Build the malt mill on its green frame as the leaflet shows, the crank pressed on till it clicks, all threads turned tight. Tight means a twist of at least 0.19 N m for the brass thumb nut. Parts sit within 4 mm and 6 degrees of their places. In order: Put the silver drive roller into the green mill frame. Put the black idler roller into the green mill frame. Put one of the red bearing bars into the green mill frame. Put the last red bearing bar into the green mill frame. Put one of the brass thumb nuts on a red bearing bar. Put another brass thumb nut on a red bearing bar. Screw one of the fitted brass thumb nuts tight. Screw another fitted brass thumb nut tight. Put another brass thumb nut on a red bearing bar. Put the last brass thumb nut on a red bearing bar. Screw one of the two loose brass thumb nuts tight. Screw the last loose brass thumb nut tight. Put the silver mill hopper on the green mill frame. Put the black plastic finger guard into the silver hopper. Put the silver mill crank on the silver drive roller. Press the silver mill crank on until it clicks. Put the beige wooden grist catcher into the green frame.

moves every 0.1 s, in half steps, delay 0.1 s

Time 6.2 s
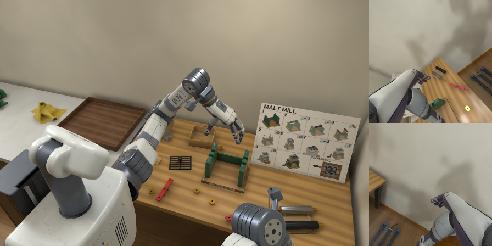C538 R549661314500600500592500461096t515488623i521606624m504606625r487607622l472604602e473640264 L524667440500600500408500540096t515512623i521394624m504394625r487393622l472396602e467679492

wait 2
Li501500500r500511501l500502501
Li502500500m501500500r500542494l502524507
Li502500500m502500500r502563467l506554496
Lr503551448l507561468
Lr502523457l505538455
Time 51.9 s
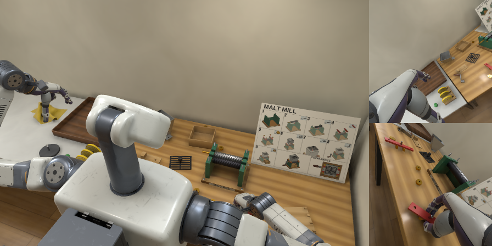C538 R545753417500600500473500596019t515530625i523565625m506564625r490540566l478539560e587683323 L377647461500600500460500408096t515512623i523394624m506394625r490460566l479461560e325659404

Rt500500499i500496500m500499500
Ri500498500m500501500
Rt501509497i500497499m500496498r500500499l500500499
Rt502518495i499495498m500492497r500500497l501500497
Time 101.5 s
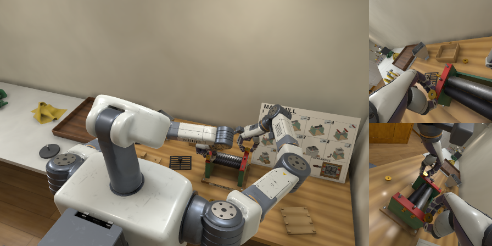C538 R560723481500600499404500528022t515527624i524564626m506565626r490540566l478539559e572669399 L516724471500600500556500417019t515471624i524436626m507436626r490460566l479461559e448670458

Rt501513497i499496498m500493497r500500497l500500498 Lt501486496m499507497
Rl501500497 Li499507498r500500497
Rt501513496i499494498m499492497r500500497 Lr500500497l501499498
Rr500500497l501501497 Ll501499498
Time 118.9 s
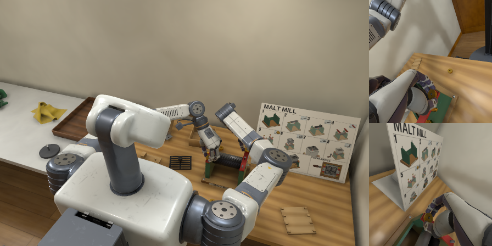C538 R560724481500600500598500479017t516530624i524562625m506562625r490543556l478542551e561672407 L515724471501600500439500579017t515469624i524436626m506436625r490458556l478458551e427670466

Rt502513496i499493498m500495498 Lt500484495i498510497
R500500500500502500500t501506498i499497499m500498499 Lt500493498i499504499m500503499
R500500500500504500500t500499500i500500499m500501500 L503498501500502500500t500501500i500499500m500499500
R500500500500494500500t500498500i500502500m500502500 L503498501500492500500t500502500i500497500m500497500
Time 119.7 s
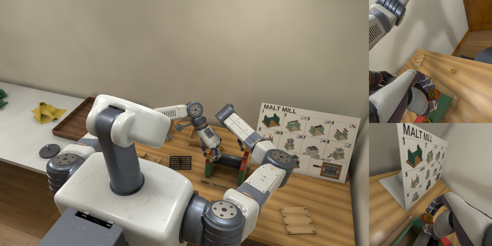C538 R560724481500600500600500504029t515525624i524568625m506568625r490542557l478541551e569671402 L516724472500600500421500562027t515473624i524432626m506432625r490457556l478458551e419669468

R501498497501414502500r500497504l501498504 L500498496499412498500r500502506l501502505
R502500499501420502500r500498504l501499504e552486441 L500500496499418498500t500501500m501499500r500501504l500502504
R500502500500422500500t500501500 L501500497499422498500r500501506l501502506e480482504
R500500500500424500500l500500503 L502500499497424499500r500501505
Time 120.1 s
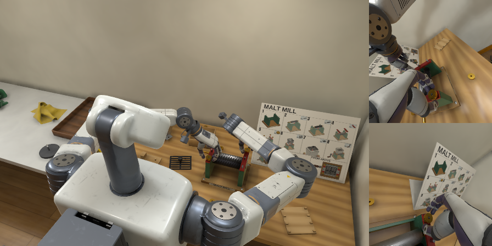C538 R560724481500600500579500561031t515524624i524569625m507569625r490539563l479539557e580668390 L515724471500600501400500505029t515475624i524430626m506431625r490459561l478460555e410664470

R500500500500426500500r500501502 L500500500498424501500l501500504
R503500501501420502500 L500500500500418500500l500500502
R502500499499414503500e526482460 L502500499500412500500r500500501
R502500499498410501500e520474470 L503500501500408500500
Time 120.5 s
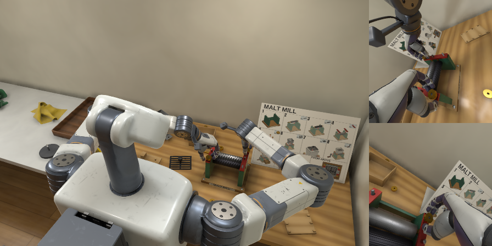C538 R560724481500600499535501594030t515525624i524569625m507569625r490540566l478539559e586666381 L515724471500600500413500452030t515475624i524430626m507431625r490460565l479461559e413667469

R503498501501416502500 L503498501500414500500
R503500501501422502500 L503500501500420500500
R501500502501424502500 L501502502500422500500e565516485
R501500502500424500500 L500502500499422503500
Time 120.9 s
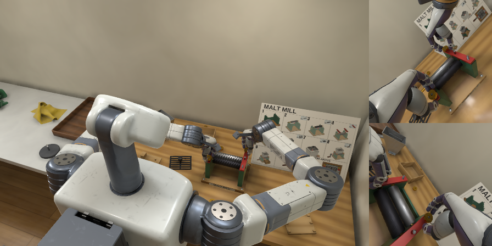C538 R560724480500600499477501597030t515525624i524569625m507569625r490540566l478539559e587664379 L516724471501600500455500411030t515475624i524430626m507431625r490460566l479461559e424671467

R501500502500422500500 L500500500499422503500
R500500500500416500500 L502500499499418503500
R500500500500406500500 L502502499498406501500e583506468
R500500500501404502500 L500502500498406501500e583478472
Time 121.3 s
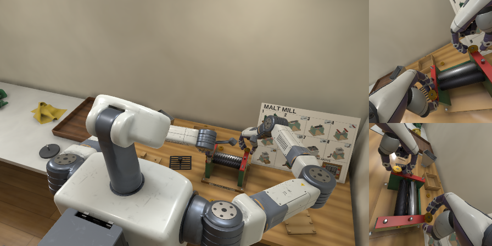C538 R560724481501600499428501569030t515525624i524569625m507569625r490540566l478539559e581668388 L516724471500600500511500401030t515475624i524430626m507431625r490460566l479461559e439674462

R498500501501424502500 L501500502501426502500e562470479
R498500501500452500500 L500500500501452502500e542474486
R500498500501478497500 L499500498500478500500
R500498500
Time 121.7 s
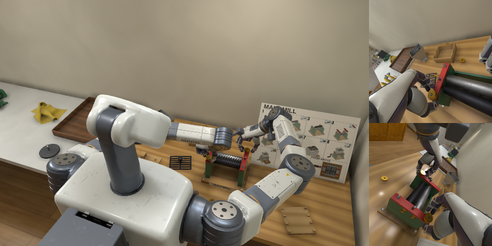C538 R560724481500600500404500529030t515525624i524569625m507569625r490540566l478539559e573668398 L516724471500600500555500417030t515475624i524430626m507431625r490460566l479461559e448669458

hold
hold
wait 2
R500502500
hold
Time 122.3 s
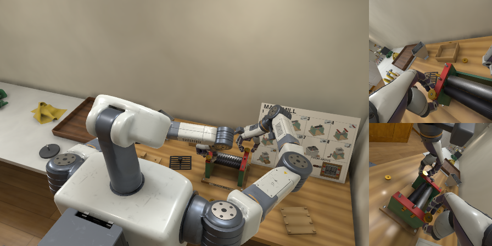C538 R560724481501600500404501528030t515525624i524569625m507569625r490540566l478539559e573668398 L516724471500600500555500417030t515475624i524430626m507431625r490460566l479461559e448669459

hold
hold
Rt500505500i500495500m500495500 Lt500495500i499507499m500505500
hold
Rt500505500i500495500m500495500 Li500506500m500505500
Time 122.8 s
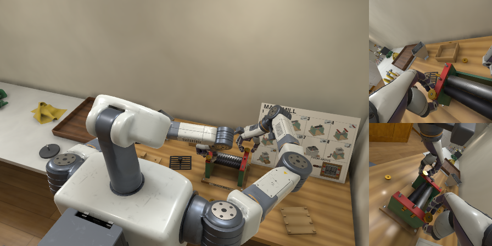C538 R560724481501600500404501528025t515527624i524567625m507567625r490540566l478539559e573668398 L516724471500600500555500417025t515473624i524434625m507433625r490460566l479461559e448669459

Rt500504500i500495500m500495500 Lt500496500i500499500m500502500
Rt499499500i500499500m500494500 Lt500496499i500502499m500502499
Rt500505499i499497499m500498499 Lt501488497i499506498m499505498r500499498l500499498
Rt501513496i499494498m499495497r500500498l501501498 Lt502482494i498510497m499509496r500500497l501500497
Rt501519494i499492497m499493496r500500497 Lt501482494l501500497
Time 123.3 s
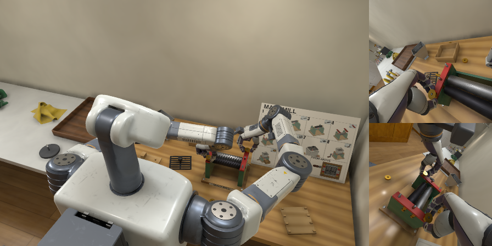C538 R560724481501600500404501528019t516529625i524564625m506563625r490540565l479539559e573668398 L516724471500600500555500417019t516470624i524436625m506436625r490460564l479461558e448669459

Rl501500497 Lt501481494i499510497m500509497r500500497l501499498
Ri499491498m500492497r500500497l500500498 Lt501482494r500500497l500500498
R500500500500502500500t501517495i498490498r500500497l500500498 L500498500500502500500l500500498
R499500498500506500500i498490497m500491496l500500498 L500498500500506500500r500500497l500500498
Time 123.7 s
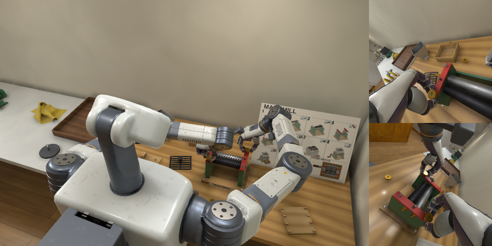C538 R560724481501600500404501528017t515531624i524563626m506563625r490540562l479540556e573668398 L516724471500600500555500417018t516469624i524436625m506436625r491460561l479461555e448669459

R499500498500512500500t501518494r500500497l501501498 L501500502500512500500
R500500500500522500500t502519494l501501498 L500498500500522500500r500499497l500499498e486480512
R500500500500540500500r500501497l500501498 L500498500500540500500e473464522
R500500500500568500500t503520493l500500498 L500500500500568500500
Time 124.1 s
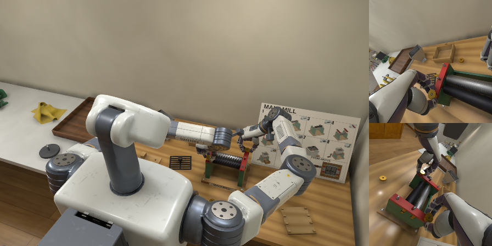C538 R560724481501600500410501544017t515531624i524563625m506562625r490540559l479541553e577669393 L516724471500600500540500409018t515469624i524437625m506436625r491459558l479460553e445666461

R502500499500586500500r500501498l500501498 L500498500500586500500r499499499l500499499
R499500498501590502500 L498498501500590500500
R500500500501584502500 L498500501500584500500
R500500500500580500500t503519494i498490497r500501499 L500498500500580500500r500499499l500499499
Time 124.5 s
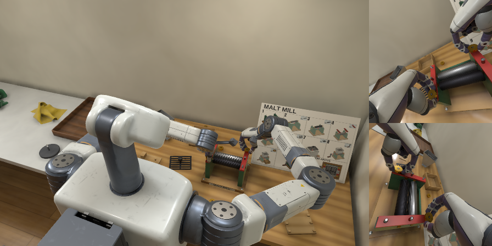C538 R560724480501600500451501587017t515531624i524563625m506563625r490541557l479542551e585667380 L516724471499600500481500402018t515469624i524437625m506437625r490458557l478459552e431662467

R500500500500578500500 L500498500500578500500
R500500500500578500500 L498498501499576498500e437484514
R500500500500580500500 L498498501499578498500
R500500500500586500500 L500498500499584498500
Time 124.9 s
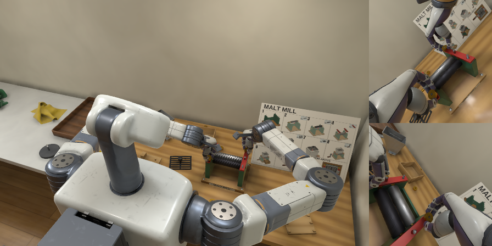C538 R560724480500600499504501600017t515531624i524563625m506563625r490542556l479542551e587664379 L515724471499600500432499427018t515469624i524437625m506436625r490458556l478458551e419659470

R498500501500590500500 L500500500500588500500e456478506
R498498501500586500500 L500500500500584500500
R500498500500576500500 L500498500500574500500
R500500500500570500500 L498498501499568498500
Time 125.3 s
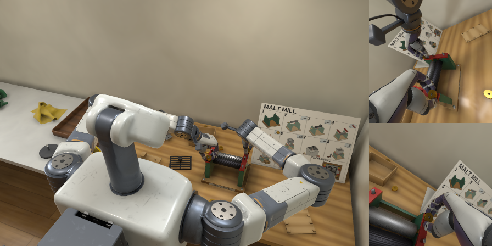C538 R560724480500600499559501581017t515531624i523563625m506563625r490542556l479542551e583667386 L515724471499600500403499477017t515469624i524437625m506436625r490458556l478458551e412655471

R498500501500568500500 L498498501499566498500
R498498501500568500500 L501498502500568500500
R500498500499570498500 L503498501500570500500e517556493
R501500502499576498500 L501498502502578499500e526582485
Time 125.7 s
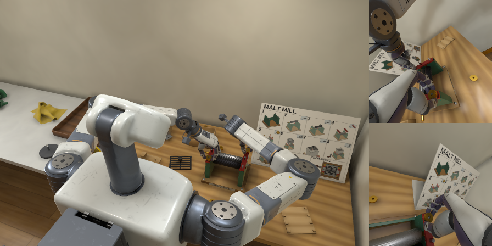C538 R560724480499600500590501543017t515531624i523563625m506563625r490542556l479542551e575670395 L515724471499600500403499524018t516469624i524437625m506437625r490458556l478458551e413660470

R499500503500588500500 L501498502500590500500
R500500500500590500500e435506561 L500500500500592500500
R500500500498570501500 L500498500500572500500
R500498500498544501500 L500498500500544500500
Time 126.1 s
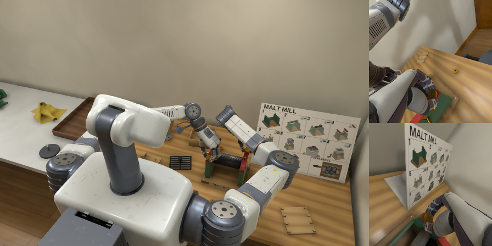C538 R560724481499600500599501487017t514531624i523563625m506563625r490542556l479542551e563671406 L516724471501600500432500573017t516469624i524436625m506437625r490458556l478458551e425669467

R500498500500520500500 L499498498500522500500
hold
Rt505520494r499501499
hold
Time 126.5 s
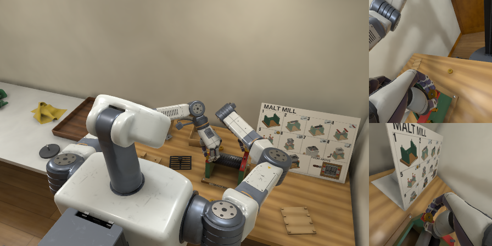C538 R560724481499600500598501478017t514531624i523563625m506563625r490542556l479542551e561672407 L516724471501600500439501579017t516469624i524436625m506437625r490458556l478458551e427670467

hold
hold
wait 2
R500500500500502500500t502512496i499494498m500494498 L500498500501502502500t500489497i498506498m500505498
Rt500502500i500499500m500499500 Lt500498500i500501500m500501500
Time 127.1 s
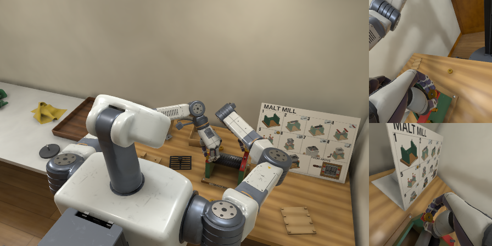C538 R560724481499600500598501479017t515531624i523563625m506563625r490543556l478542551e561672407 L516724471500600500439500579018t516469624i524436625m506437625r490458556l478458551e428669467

R500500500500488500500t500498500i500502500m500502500 L499496498500488500500t500502500i500498500m500498500
R500498500500468500500t500497500i500504500m500504500 L497498499500468500500t500503500i501496500m500496500
R500500500500438500500t501495500i500506500m500506500r500499501l500499501 L497498499500438500500t500503500i500496500m500496500
R500500500500414500500t500495500m500506500r500499502l500498504e563490445 L498500501500414500500t500503500i500498500m500497500
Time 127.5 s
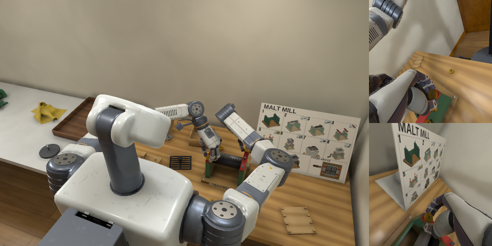C538 R560724481499600500600501493024t515528625i523566625m506566625r490543556l478542551e566671404 L515724471500600500428499570024t515472624i525433625m506434625r490458556l478458551e422669468

R499500498500408500500t500497500i500502500m500503500r500498506l500499503 L499500498499408498500i500499500m500498500r500501502l500501502
R499498498500416500500r500499504l501499506 L501498497499414498500t500502500i500499500r500501504
R501500497500420500500m500499500e550484442 L501498497499420498500i499499500l501502505
R502500499501422502500r500500502l501499504 L499500498500422500500r500501506l501503504e481484503
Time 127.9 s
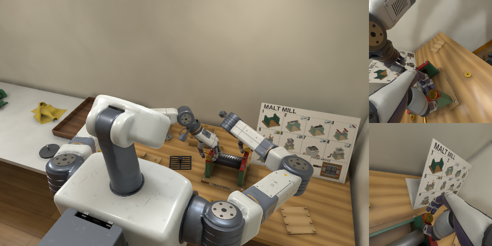C538 R560724481500600499585500553031t515524625i524569625m506570625r490541561l478540556e578669392 L515724471500600501401500515029t515475624i524431625m506431625r490459559l478459553e411665470

R502500499501424502500r500500502l500500502 L499500498498422501500l501502505
R500500500501422502500r500500502 L502502499498418501500r500501504l500501504
R501500502501418502500r500500502 L503500501500416500500l500500502
R503498501501412502500r500500502e525476463 L503500501502412499500r500500502l500500501
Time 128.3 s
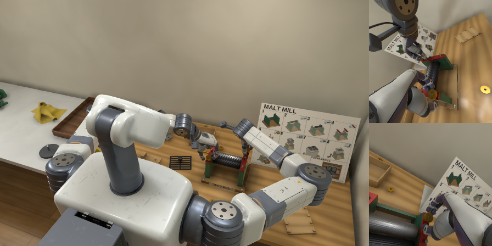C538 R560724480500600499544501590031t515524625i524569625m506569625r490541563l478539559e585667382 L515724471499600500408499460029t515475624i523431625m506431625r490460564l479461559e411666470

R503500501500414500500r500500502 L503498501502412499500
R503498501501420502500r500500502 L502500499500416500500
R501500502501424502500 L501500502500422500500e559514488
R503500501501424502500 L501502502500424500500
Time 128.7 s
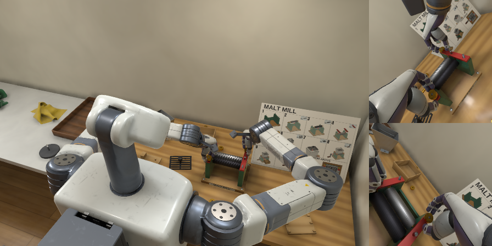C538 R560724480500600499486501599031t515524625i524569625m506569625r490540566l478539559e587664379 L515723471500600500447500415029t515475624i523431625m506431625r490460566l479461559e422671468

R501500502500422500500 L501502502499422503500
R500500500500422500500 L500502500499422503500e572516476
R500500500502414499500e464538547 L500500500498416501500
R500500500500402500500 L500502500498404501500e585488471
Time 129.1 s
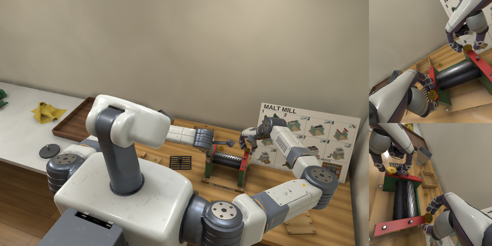C538 R560724480500600499436501577031t515524625i524569625m506569625r490540566l478539559e583669385 L515724471500600500500500400029t515475624i523431625m506431625r490460566l479461559e436674463

R497502499501410502500 L502502499499410503500e579466474
R499498503501432502500 L503498501501432502500e558464481
R500498500500460500500 L500498500500460500500e533478489
R500498500499482498500
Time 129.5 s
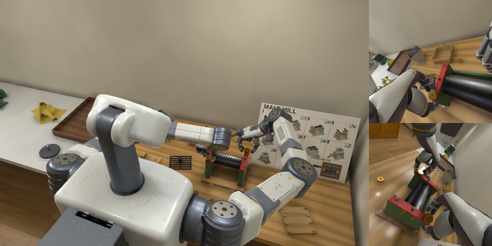C538 R560724481499600500405499532031t515524625i524569625m506569625r490540566l478539559e573670398 L516724471500600500553500415029t515475624i523431625m506431625r490460566l479461559e448668459

L499500498500496500500
hold
hold
hold
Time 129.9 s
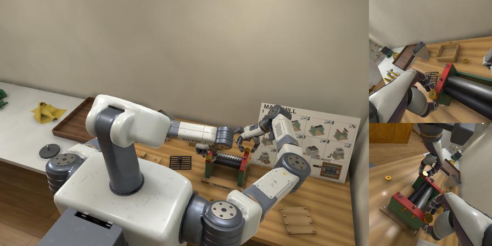C538 R560724481500600500404500528031t515524625i524569625m506569625r490540566l478539559e572669398 L516724471500600500556500417029t515475624i523431625m506431625r490460566l479461559e448668459

hold
L501500502
hold
L501502502
hold
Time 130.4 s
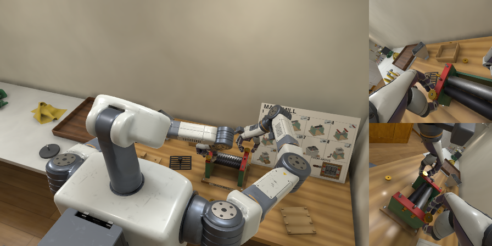C538 R560724481500600500404500528031t515524625i524569625m506569625r490540566l478539559e572669398 L516724471500600500556500417029t515475624i523431625m506431625r490460566l479461559e448668459

hold
Rt500506500i500495500m500495500 Lt500495500i500504500m500505500
R500502500
R500502500500502500500t500506500i500495500m500495500 L500502500500502500500t500495500i500504500m500505500
Rt500505500i500495500m500495500 Lt500498500i500504500m500506500
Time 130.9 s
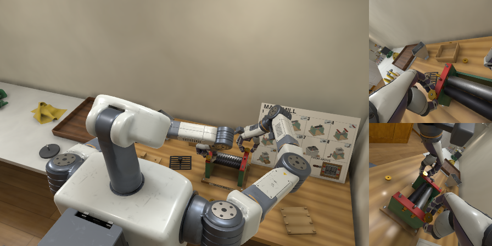C538 R560724481500600500404500528022t515529625i524565625m506565625r490540566l478539559e572669398 L516724471500600500556500417022t515472625i523434625m506435626r490460566l479461559e448668459

Rt500500499i500497500m500495500 Lt500501500i500504500m500501500
R500502500500504500500t501512496i499494498m500495497r500500499 L500500500500504500500t500494498i500502499m500503498
R500502500500522500500t502525491i498489496m499490495r500500497l501500498 L502500499500520500500t501480494i499507498m500508496r500500498l500499498e492474511
R502500499500538500500t504534486i498485494m499486493 L502500499500536500500t503469488i498512496m499514494r500500497l501500497
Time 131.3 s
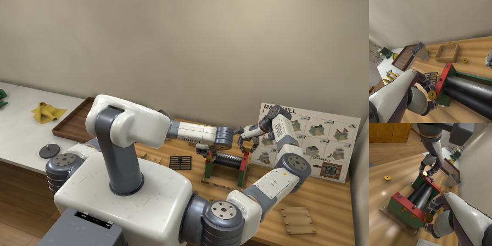C538 R560724481500600500405500531018t515529624i524563625m506563625r490540566l478539559e574670396 L516724471500600500553500415020t515471624i524436625m506436625r490460566l479461559e447667460

R502500499502540499500r500500497l501500497 L500500500500540500500t503467486i498515495m499516493l501499497e474472519
R500500500500536500500i497484494m500485493r500500497 L498500501500536500500i498516494m500517492r500500497l501499498
R498500501500532500500l501500498 L498498501500532500500r500500497l501499498
R500500500500530500500r500500497l500500498 L500500500500530500500m500516493l500500498
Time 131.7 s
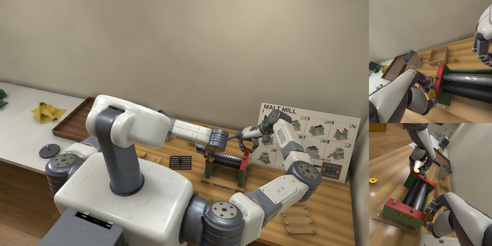C538 R560724480500600500417500555016t514531624i524562625m506563625r490540562l479540556e579671389 L516724471500600500529500404016t517468624i525437625m506438625r490460562l479460556e442662463

R500500500500530500500 L501500502500530500500r500500497l500500498
R500500500500532500500r500501497l500500498 L501498502500530500500
R500500500500532500500 L501498502500532500500r500499497l500499498
R500500500502530499500t507532486r500501498l500501498 L500500500500530500500
